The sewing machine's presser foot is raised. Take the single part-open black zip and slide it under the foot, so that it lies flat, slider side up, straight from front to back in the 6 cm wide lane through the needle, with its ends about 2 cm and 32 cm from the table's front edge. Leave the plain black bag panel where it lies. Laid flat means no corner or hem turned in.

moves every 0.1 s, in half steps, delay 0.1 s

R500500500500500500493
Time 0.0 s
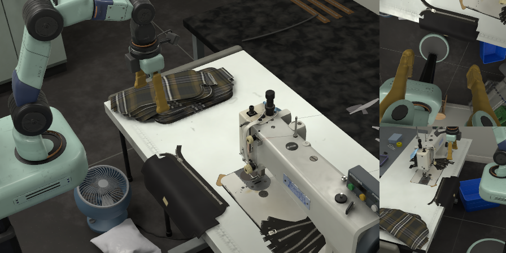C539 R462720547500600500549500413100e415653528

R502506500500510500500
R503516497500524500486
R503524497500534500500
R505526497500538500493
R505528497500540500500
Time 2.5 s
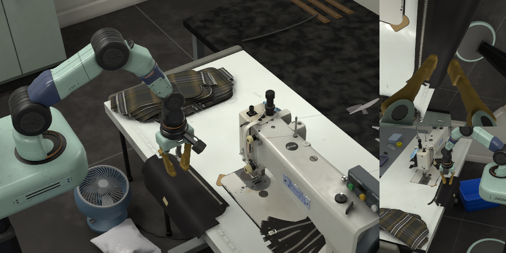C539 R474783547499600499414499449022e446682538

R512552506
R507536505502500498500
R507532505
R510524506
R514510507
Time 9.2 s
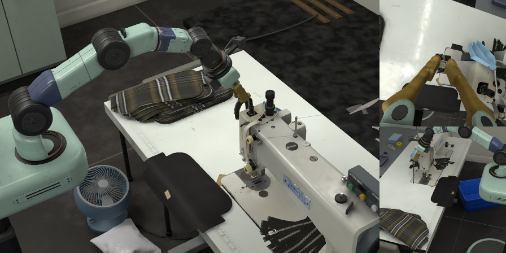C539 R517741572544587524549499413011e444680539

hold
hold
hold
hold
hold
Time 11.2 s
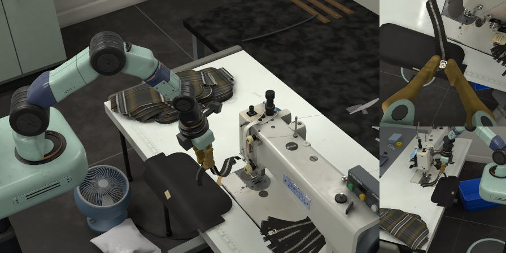C539 R490770536513599510559501419011e446676526

R470562431486490518500
R469566444485494516500
R472562457489496513500
R476558469492498508500
R483548479495500503500
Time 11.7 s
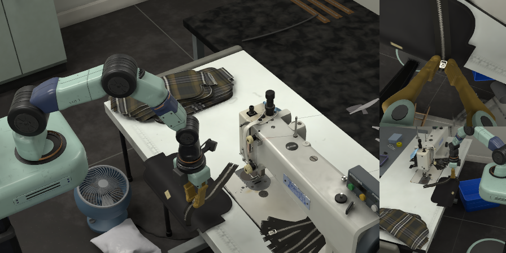C539 R482787522500600501563501423011e451687521

R491538490
R508522506
R521508522
R528500533
R531500536
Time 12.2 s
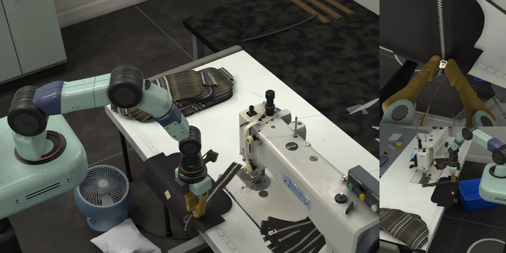C539 R485792525500600500563500422011e453693523

R533500536
R532500534
R530500534
R530502534
R530504532500498500500
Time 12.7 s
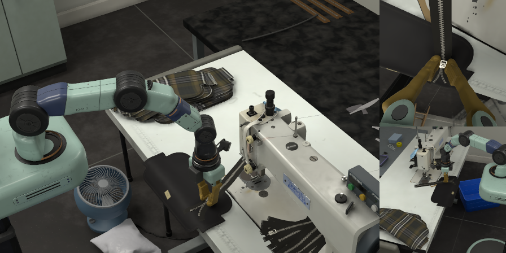C539 R493792534500600500563500422011e453702529

R525504527500496500500
R514504515
hold
R502500502
R502500500502500498500
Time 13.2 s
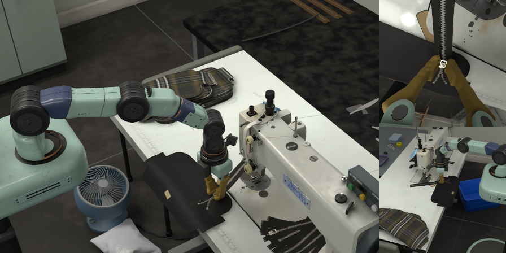C539 R497793538500600500564500423011e453709531

R502500500
hold
hold
hold
R500500500500500500508
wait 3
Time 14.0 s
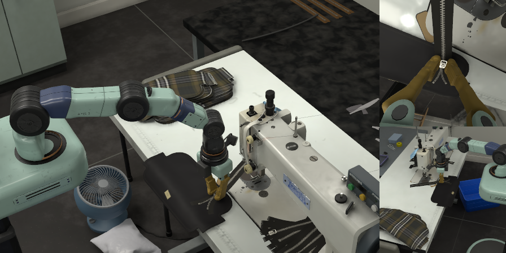C539 R497793538500600500564500423012e453708530

hold
hold
R500492502498496498500
R505480503492490494500
R507476505487482487500
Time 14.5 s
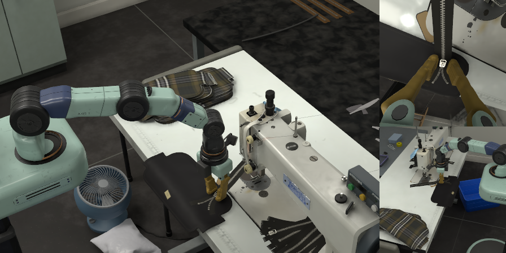C539 R497792538501600499566498425019e453705531

R508486506482478484500
R510494508481476482497
R510498510483476481500
R511498512485476479500
R511498512485476479495
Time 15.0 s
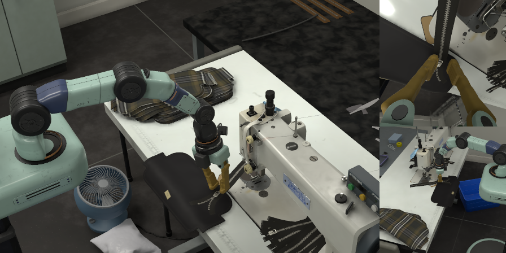C539 R499789540519597486578476442019e451698538

R513498511487474478495
R513498511486474476500
R513498511488476476500
R511500514490476476500
R511502514490474476496
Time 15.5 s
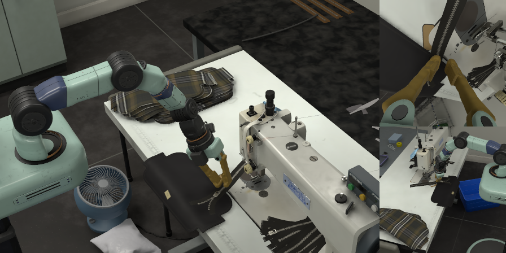C539 R503788543542589481581454464011e449696543

R511502512490474476500
R513506513492476475495
R514512515497478476500
R509516512498482482500
R504520507
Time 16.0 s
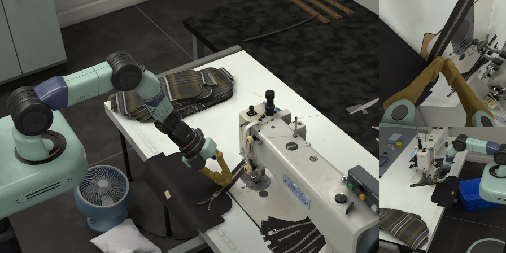C539 R505791546563576487575436485000e448700545

R502516500502502498500
R505508493502512500500
R506504488500518500500
R507504486500520500500
R507504486500520502500
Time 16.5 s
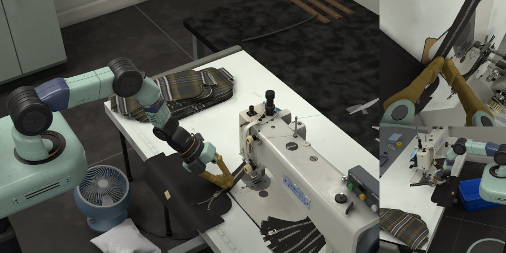C539 R506793545564575483572433480000e448703546

R507504486500520502500
R509504486498520500500
R509504486498520500500
R507504486500520500500
R507504486500520500500
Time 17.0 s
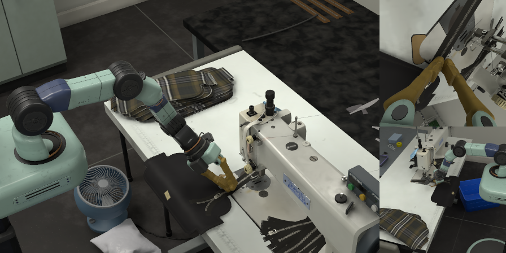C539 R508793542560575471567433468000e448707546

R507504486500520502500
R509504488500520502500
R512504491500516500500
R516504498500512500500
R513504503
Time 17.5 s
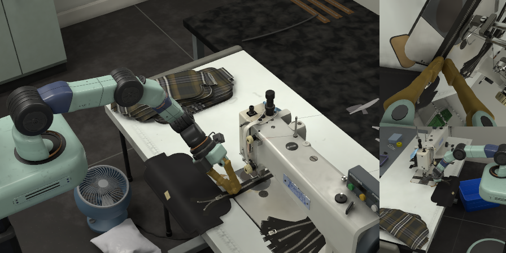C539 R510793539555575462561433457000e447712546

R507504505
hold
hold
R497490503
R489474507502500502518
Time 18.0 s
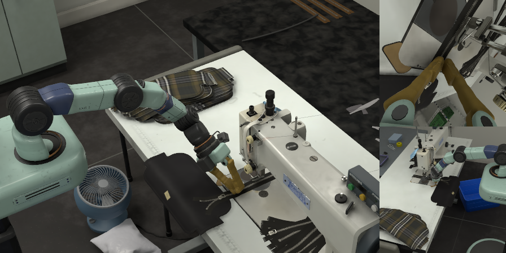C539 R512793540554575461560433456000e447712546

R474458512503500503500
R457448516506500507540
R443444519509500512540
R435442519510502518540
R434440517513502520540
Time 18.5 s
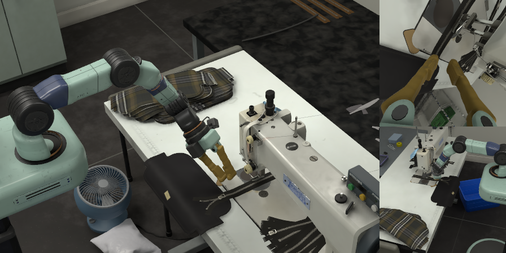C539 R501780544549580465565440453045e445691549

R436440515513500522540
R439442512513500522538
R447450510513502520500
R468472505
R488492503
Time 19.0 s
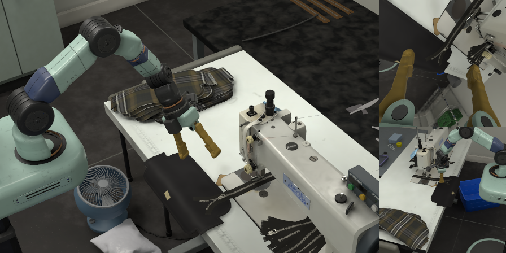C539 R486766548536590475573457447100e437673545

R498500500501500504500
R500500500500500502500
hold
hold
hold
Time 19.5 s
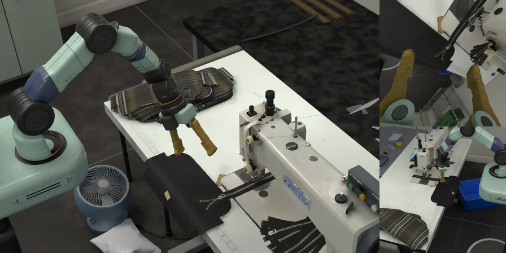C539 R486765548534591475573458447100e437673545

hold
hold
hold
hold
hold
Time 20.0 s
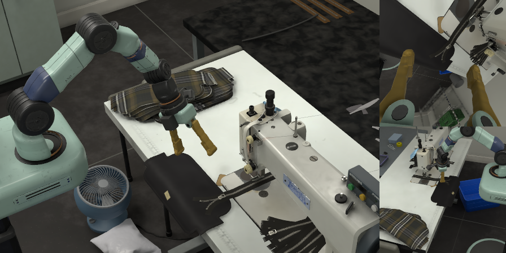C539 R486765548534591475573458447100e437673545

hold
hold
hold
hold
hold
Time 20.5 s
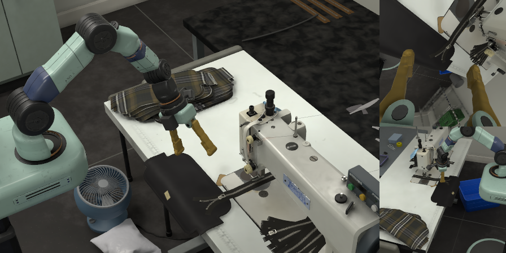C539 R486765548534591475573458447100e437673545

done
